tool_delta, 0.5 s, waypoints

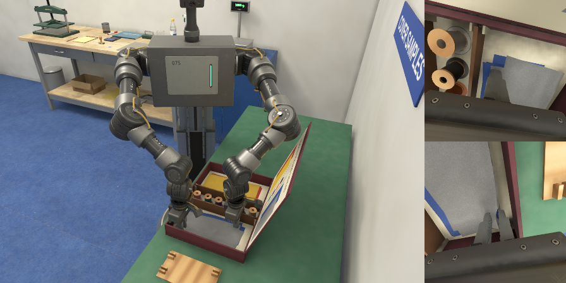R -113 921 780, 0 100 1, -39 1 -92, 14. L 98 932 802, 5 100 3, -41 5 -91, 0. Base. Camera 1752, 0 56 83, 100 0 0

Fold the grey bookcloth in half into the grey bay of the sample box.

R501498478 L501500501500500500500 B500500500
